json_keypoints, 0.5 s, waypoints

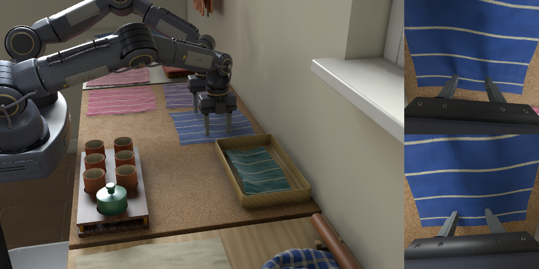R 634 -41 23, 0 0 -100, 100 1 0, 57. L 632 141 23, 0 0 -100, -100 -1 0, 57. Base. Camera 338 -1321 676, 17 88 -45, 98 -20 -1
{"right": {"points": [634.1, -40.7, 143.4, 595.6, -41.1, 23.4, 672.5, -40.2, 23.4]}, "left": {"points": [631.3, 141.3, 143.2, 593.3, 141.2, 23.1, 670.2, 141.8, 23.4]}, "base": [0.0, 0.0, 0.000]}

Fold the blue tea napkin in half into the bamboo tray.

{"right": {"points": [632.0, -40.7, 125.7, 593.4, -41.0, 5.7, 670.3, -40.2, 5.7]}, "left": {"points": [631.0, 144.0, 126.3, 594.5, 143.8, 6.2, 668.4, 144.4, 6.5]}, "base": [0.0, -0.1, 0.000]}
